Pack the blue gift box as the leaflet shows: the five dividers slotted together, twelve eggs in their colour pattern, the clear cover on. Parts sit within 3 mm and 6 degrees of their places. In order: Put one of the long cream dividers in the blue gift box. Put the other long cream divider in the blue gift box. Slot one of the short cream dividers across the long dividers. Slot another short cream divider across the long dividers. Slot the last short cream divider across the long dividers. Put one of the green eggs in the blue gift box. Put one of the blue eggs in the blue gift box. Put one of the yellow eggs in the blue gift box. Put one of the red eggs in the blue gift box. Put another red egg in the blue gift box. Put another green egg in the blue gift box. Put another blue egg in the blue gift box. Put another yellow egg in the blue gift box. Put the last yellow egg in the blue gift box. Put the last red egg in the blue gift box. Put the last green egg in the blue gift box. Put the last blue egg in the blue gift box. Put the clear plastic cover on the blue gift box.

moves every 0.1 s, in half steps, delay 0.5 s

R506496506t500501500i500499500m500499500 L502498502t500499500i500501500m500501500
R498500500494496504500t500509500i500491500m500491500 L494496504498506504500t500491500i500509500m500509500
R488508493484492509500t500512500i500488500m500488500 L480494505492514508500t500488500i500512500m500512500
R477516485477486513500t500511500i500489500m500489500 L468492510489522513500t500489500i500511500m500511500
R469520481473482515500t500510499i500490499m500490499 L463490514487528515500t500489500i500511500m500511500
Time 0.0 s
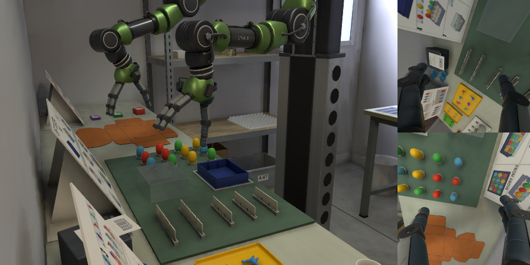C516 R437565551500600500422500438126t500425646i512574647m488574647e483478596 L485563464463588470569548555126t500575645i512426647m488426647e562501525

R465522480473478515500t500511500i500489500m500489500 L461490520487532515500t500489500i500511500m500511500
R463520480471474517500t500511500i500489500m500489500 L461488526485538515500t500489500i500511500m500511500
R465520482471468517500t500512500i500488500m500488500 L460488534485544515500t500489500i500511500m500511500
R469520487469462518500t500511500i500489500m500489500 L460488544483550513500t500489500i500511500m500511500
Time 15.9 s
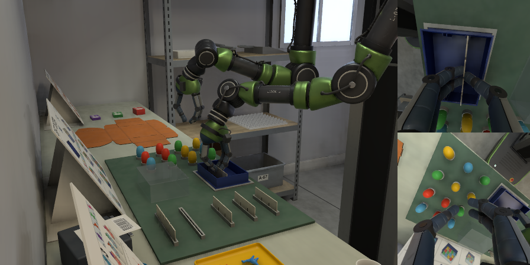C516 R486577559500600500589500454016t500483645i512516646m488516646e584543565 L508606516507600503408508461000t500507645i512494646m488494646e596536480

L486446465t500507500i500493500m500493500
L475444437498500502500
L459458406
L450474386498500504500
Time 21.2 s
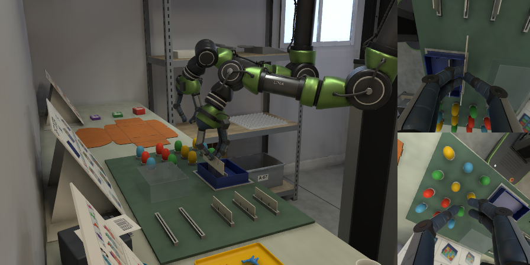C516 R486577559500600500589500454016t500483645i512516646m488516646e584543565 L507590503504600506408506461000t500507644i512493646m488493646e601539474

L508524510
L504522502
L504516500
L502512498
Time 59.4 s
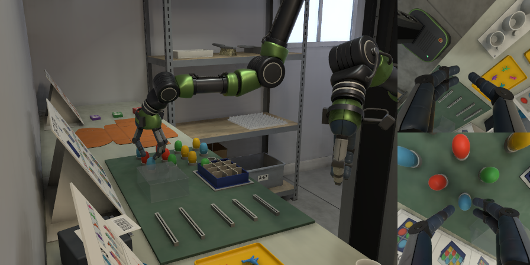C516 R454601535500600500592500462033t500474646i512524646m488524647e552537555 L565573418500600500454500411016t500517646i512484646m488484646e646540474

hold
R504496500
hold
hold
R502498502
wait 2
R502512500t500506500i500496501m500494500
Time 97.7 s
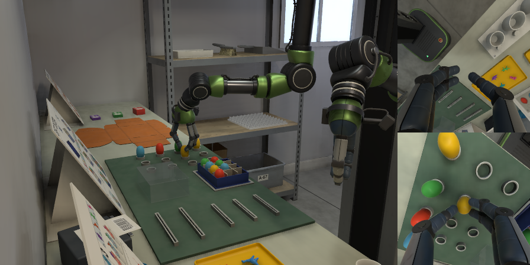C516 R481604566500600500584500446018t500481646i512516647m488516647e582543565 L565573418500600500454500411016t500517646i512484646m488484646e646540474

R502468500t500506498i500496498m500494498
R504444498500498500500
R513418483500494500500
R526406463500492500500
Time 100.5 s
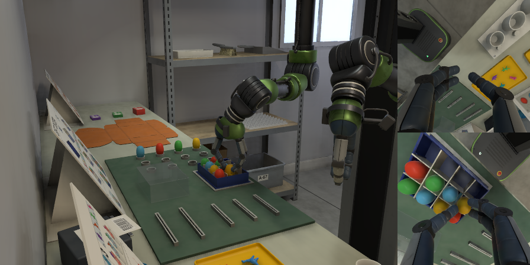C516 R518602507500600500592500462016t500482645i512515646m488515647e586543568 L565573418500600500454500411016t500517646i512484646m488484646e646540474

Rt500499500i500501500m500501500
R500494502t500498500i500502500m500502500
R498476506500502500500t500497500i500504500m500503500
R497456516500504500500t500496500i500505500m500504500
R486452549500508500500t500495500i500506500m500507500
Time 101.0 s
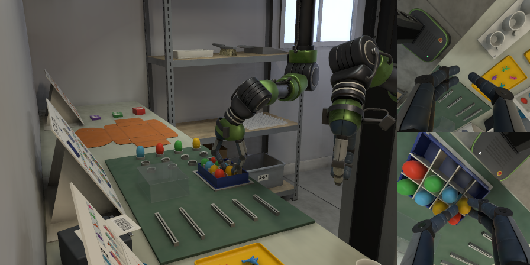C516 R518602507500600500592500462016t500482645i512516646m488515647e587543568 L565573418500600500454500411016t500517646i512484646m488484646e646540474

R476460585500514500500i500505500
R468476618500518500500
R462486632500518500500
R461494640500518500500
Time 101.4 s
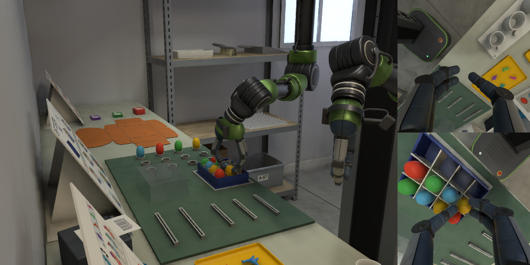C516 R517600507500600500592500461021t500479645i512518646m488518647e587543568 L565573418500600500454500411016t500517646i512484646m488484646e646540474

R461498642502520502500
R461500642502520502500
R459500642502520502500
R459500644502520502500
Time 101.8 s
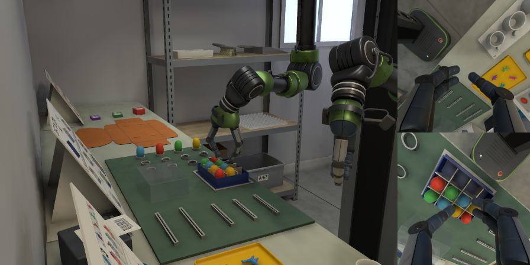C516 R513594520500600500589499455031t500475645i512524646m488524647e592542572 L565573418500600500454500411016t500517646i512484646m488484646e646540474

R459500644502520502500
R459500644502520502500
R459500644502520502500
R459504638502520502500
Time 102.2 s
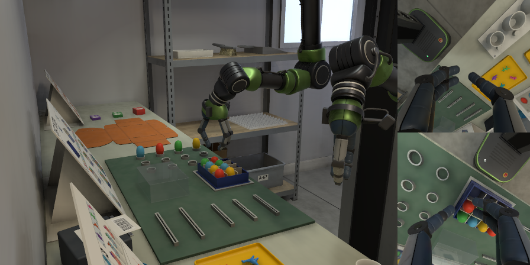C516 R506594545501600499583499444032t500475645i512524647m488524647e598542571 L565573418500600500454500411016t500517646i512484646m488484646e646540474

R462510630502518500500
R469520606502516500500
R478530579502512500500
R486530549
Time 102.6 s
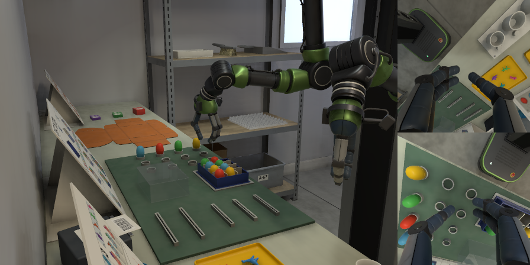C516 R500594565500600499577499437032t500475645i512524647m488524647e598542566 L565573418500600500454500411016t500517646i512484646m488484646e646540474

R493526526502504502500
hold
hold
R502502500
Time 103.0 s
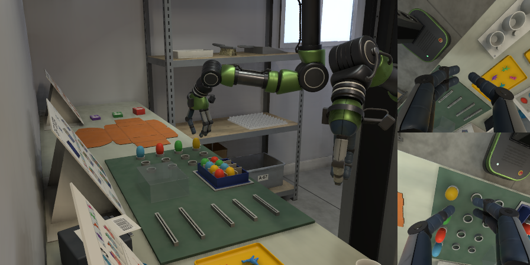C516 R494596584500600499571499429032t500475645i512524647m488524647e591543564 L565573418500600500454500411016t500517646i512484646m488484646e646540474

hold
R502500500
hold
R502502500t500504500i500496500m500495499
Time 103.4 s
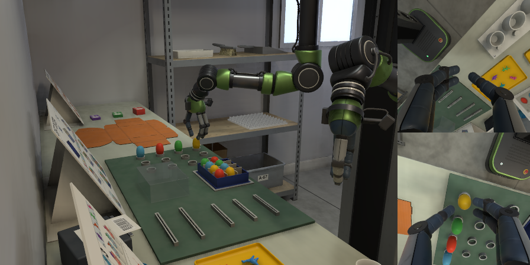C516 R492600589500600500569500428032t500475645i512524647m488524647e590543564 L565573418500600500454500411016t500517646i512484646m488484646e646540474

R502512500i500495500m500494499
R502522500t500504500m500494500
R502522500t500504500i500495500m500495500
R502516500t500504500i500495500m500496500
Rt500504500i500495500m500495500
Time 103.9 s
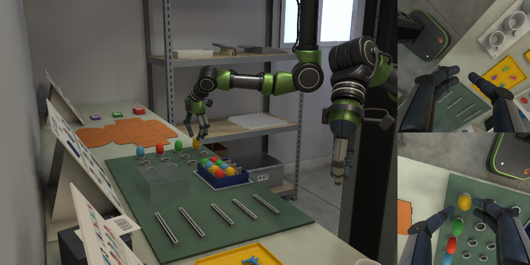C516 R492601589500600500569500427032t500475645i512524647m488524647e590543564 L565573418500600500454500411016t500517646i512484646m488484646e646540474

Rt500504500i500495500m500495500
Rt500501500i500499500m500499500
Rt500504498i500497498m500497498
Rt500508497i500495498m500495498
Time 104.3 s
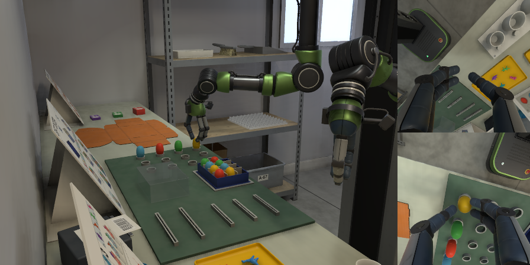C516 R492604589500600500569500428021t500480645i512518647m488518647e590543564 L565573418500600500454500411016t500517646i512484646m488484646e646540474

Ri500494498m500494498
R502496500t500508497m500494498
R502488500
R502466500500498500500i500494498m500493498
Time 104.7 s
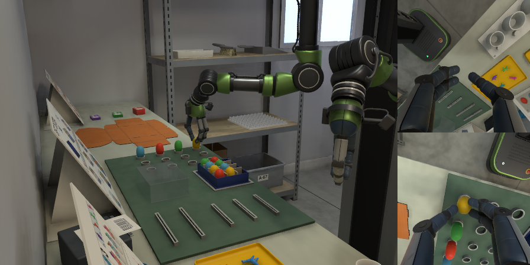C516 R492604589500600500569500428017t500482646i512516647m488516647e590543564 L565573418500600500454500411016t500517646i512484646m488484646e646540474

R502442498500494500500t500507498i500493498
R509416480500488500500
R522406455500482500500
R536424420500476500500
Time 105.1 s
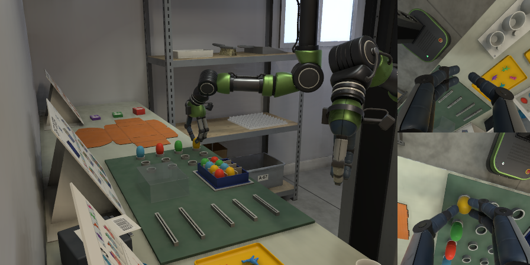C516 R492604589500600500569500427016t500483645i512516647m488516646e590543564 L565573418500600500454500411016t500517646i512484646m488484646e646540474

R549454394500474500500
R556480375498474500500
R560494365498474500500
R561500363498474500500
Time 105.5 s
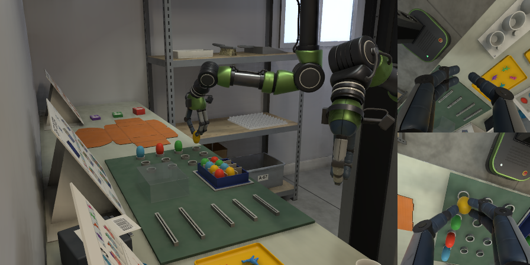C516 R494591585500600500574500432015t500483645i512516647m488515647e592543564 L565573418500600500454500411016t500517646i512484646m488484646e646540474

R561502361498474500500
R561504363498474498500
R560508367498476498500
R551522385498478498500
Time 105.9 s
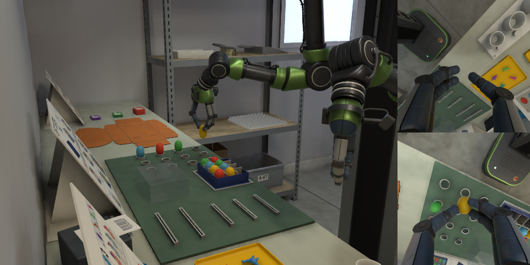C516 R501587568500600501582501442015t500483645i512516647m488515647e601541567 L565573418500600500454500411016t500517646i512484646m488484646e646540474

R540538412498482500500
R525552445
R513556471
R506554490
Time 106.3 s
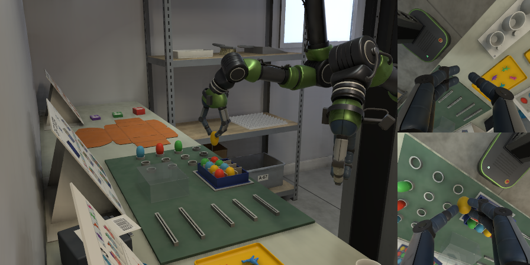C516 R511588546500600501589501454015t500483645i512516647m488515647e604540574 L565573418500600500454500411016t500517646i512484646m488484646e646540474

R502548498
R502538500
R502528500
hold
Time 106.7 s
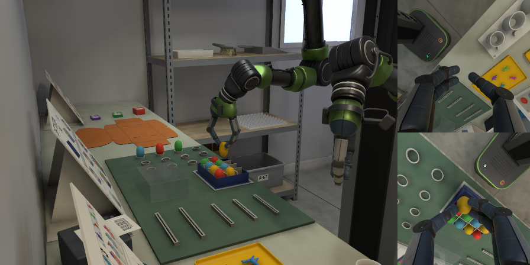C516 R516596534499600500592501462015t500483645i512516647m488515647e602540578 L565573418500600500454500411016t500517646i512484646m488484646e646540474

hold
R500502502
hold
hold
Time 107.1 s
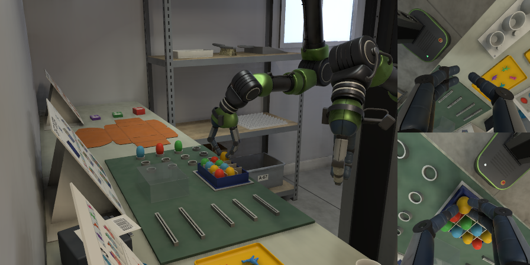C516 R516601534500600500592500462015t500483645i512515647m488515647e602540578 L565573418500600500454500411016t500517646i512484646m488484646e646540474

hold
R502498500t500505498i500495498m500495498
Rt500502499i500498499m500498499
Rt500499500i500501500m500501500
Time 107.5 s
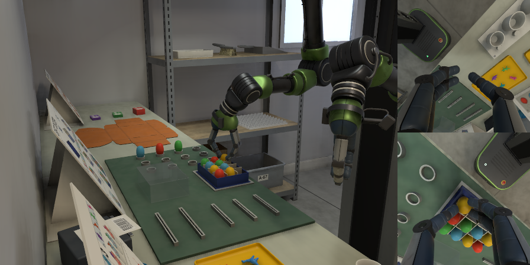C516 R516602534500600500592500462015t500483645i512515647m488515647e602540578 L565573418500600500454500411016t500517646i512484646m488484646e646540474

R500494502t500498500i500502500m500502500
R494472504t500497500i500504500m500504500
R483452513500502500500t500496500i500505500m500505500
R450450534500506500500t500494500i500507500m500507500
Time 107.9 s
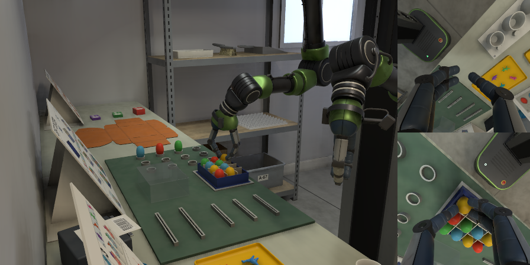C516 R516602534500600500592500462016t500482645i512516646m488515646e602540578 L565573418500600500454500411016t500517646i512484646m488484646e646540474

R417462560500512500500t500496500
R390478579500514500500
R376490590500514500500t500499500
R370496594502514500500
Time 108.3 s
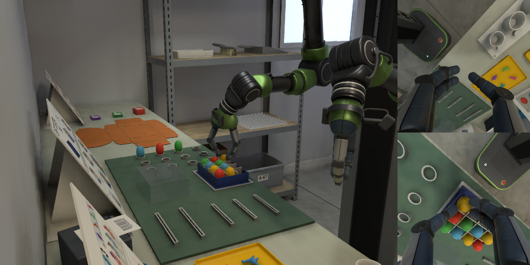C516 R515599535499600500592500461023t500479645i512519647m488519647e602540577 L565573418500600500454500411016t500517646i512484646m488484646e646540474

R366498595502516500500
R366498595502516500500
R368498594502516502500
R370502594502514502500
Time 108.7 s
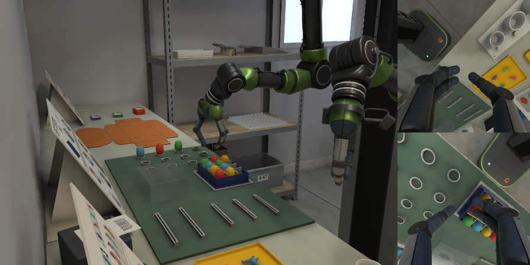C516 R500594545500600499590500455032t500475645i512524647m488524647e595542569 L565573418500600500454500411016t500517646i512484646m488484646e646540474

R378506590502514502500
R399518573500512502500
R427528554500510502500
R458530532
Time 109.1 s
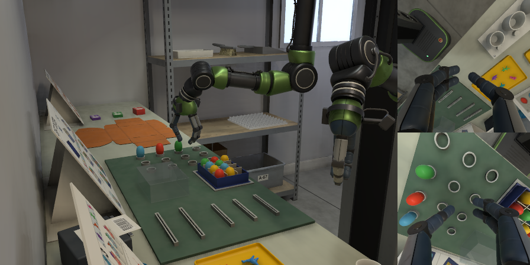C516 R478594560501600499585499448032t500475645i512524647m488524647e578543564 L565573418500600500454500411016t500517646i512484646m488484646e646540474

R479526517
R492516506
hold
hold
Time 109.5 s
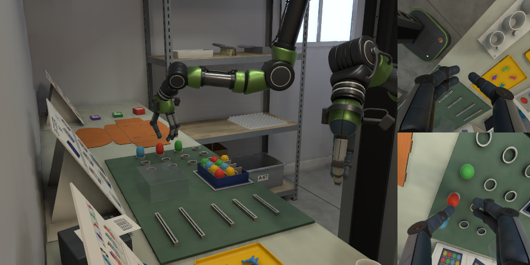C516 R461597572501600499582499442032t500475645i512524647m488524647e561540564 L565573418500600500454500411016t500517646i512484646m488484646e646540474

hold
hold
hold
hold
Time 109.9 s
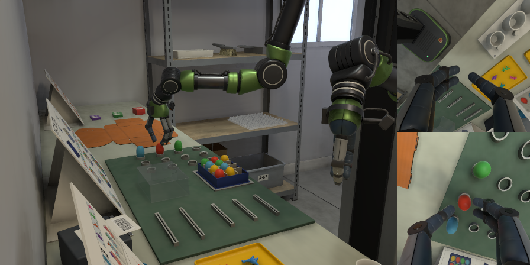C516 R458600575500600500581500441032t500475645i512524647m488524647e558539565 L565573418500600500454500411016t500517646i512484646m488484646e646540474

R502498498
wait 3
R502510500t500503500i500496500m500496500
R502522500t500504500i500495500m500495500
R502522500i500495500m500495500
R502516500t500504500i500495500m500495500
Rt500504500i500495500m500495500
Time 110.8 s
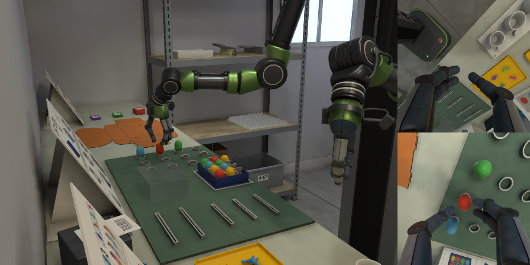C516 R458601574500600500581500441032t500475645i512524647m488524647e558539565 L565573418500600500454500411016t500517646i512484646m488484646e646540474

Rt500504500i500495500m500495500
Rt500504500i500495500m500495500
Rt500501500i500499500m500499500
Rt500504499i500497499m500497499
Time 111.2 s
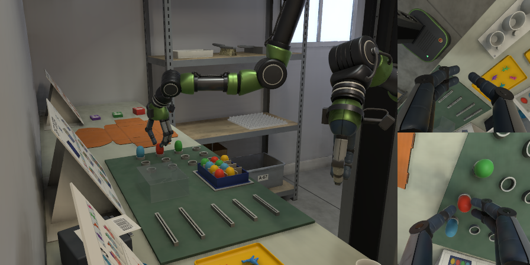C516 R457603574500600500581500441024t500478645i512520647m488520647e558539565 L565573418500600500454500411016t500517646i512484646m488484646e646540474

Rt500507497i500495497m500495497
R502496500t500508497i500494497m500494497
R502488500t500509497i500493498m500493498
R502462500500498500500i500493498m500493498
R506436498
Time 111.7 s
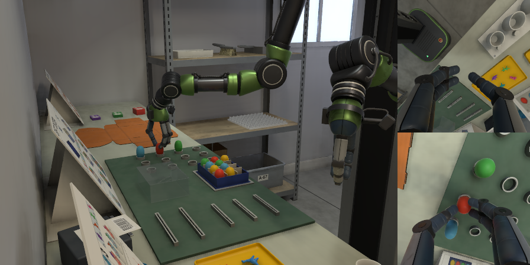C516 R457604574500600500581500441018t500481646i512516647m488516647e558539565 L565573418500600500454500411016t500517646i512484646m488484646e646540474

R525412483500494500500t500507498
R548406462500492500500
R581428438500488500500
R604458419500488500500
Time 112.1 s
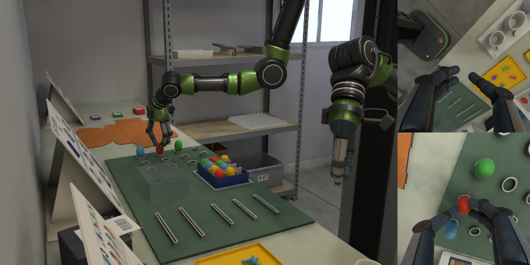C516 R458602574500600500581500441016t500483645i512516647m488515647e558539565 L565573418500600500454500411016t500517646i512484646m488484646e646540474

R622482408500488500500
R627494402500488500500
R629500402500488498500
R627502402500488498500
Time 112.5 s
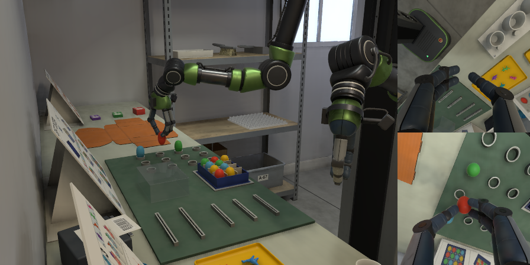C516 R463589569500600500583500445016t500483645i512516647m488515647e564541564 L565573418500600500454500411016t500517646i512484646m488484646e646540474

R627504402498488498500
R629504402498486498500
R629504402498486498500
R625506404498488498500
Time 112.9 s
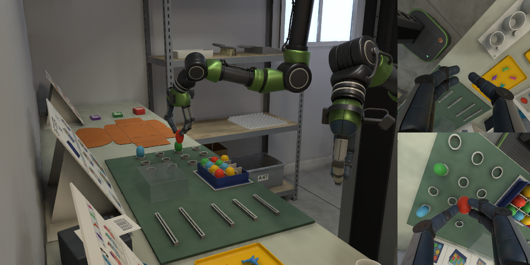C516 R483587554499600501587501450016t500483645i512516647m488515647e582543564 L565573418500600500454500411016t500517646i512484646m488484646e646540474

R608520419498490498500
R585538436498492498500
R554552461
R529558481
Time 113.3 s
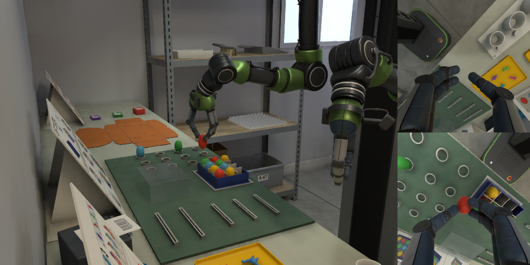C516 R505588536499600501591501457016t500483645i512516647m488515647e595542571 L565573418500600500454500411016t500517646i512484646m488484646e646540474

R512554491500498500500
R504548498
R502538500
R500526500
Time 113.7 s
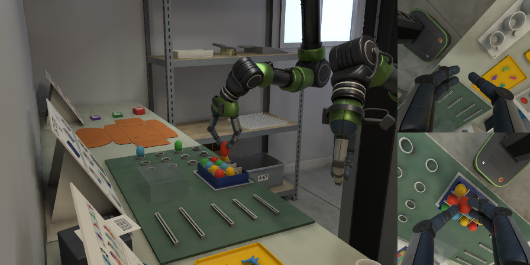C516 R518592527500600500592500461016t500483645i512516647m488515647e598541578 L565573418500600500454500411016t500517646i512484646m488484646e646540474

R500516500
hold
R502502502
hold
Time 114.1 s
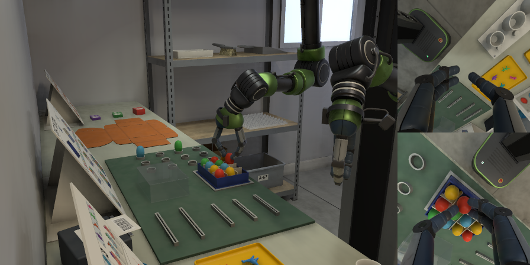C516 R519600526500600501592500462016t500483645i512516647m488515647e598541578 L565573418500600500454500411016t500517646i512484646m488484646e646540474

hold
hold
hold
hold
